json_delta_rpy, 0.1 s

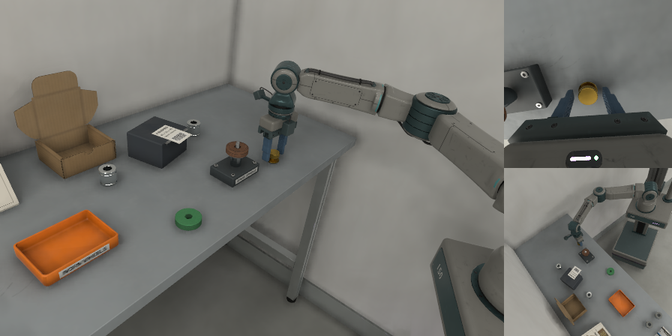R 578 -379 24, 0 0 -100, -49 -87 0, 54. Camera 484 561 575, 13 -83 -54, -97 -23 12

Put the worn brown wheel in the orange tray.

{"arm": {"position": {"x": 0.0, "y": -0.1, "z": 1.9}}}
